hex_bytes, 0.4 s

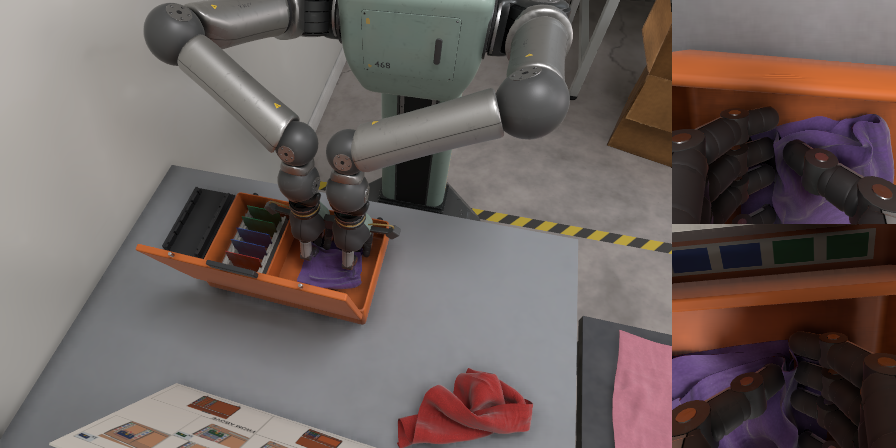R -122 873 524, 1 100 -2, 30 1 96, 5, tips 0 -8 141, 23 13 144, 0 14 145, -23 11 144. L -35 872 499, 0 100 1, -29 1 -96, 4, tips 0 9 141, 23 -13 145, 0 -13 145, -23 -13 145. Base. Camera 896, -7 83 55, 100 9 0

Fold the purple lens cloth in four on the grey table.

7FD7CC7FF800800800FFE80081F8038007E18048007DD80B8007E38087F983F805800800800FFF8007D080380081E80080082480380081F801800800800
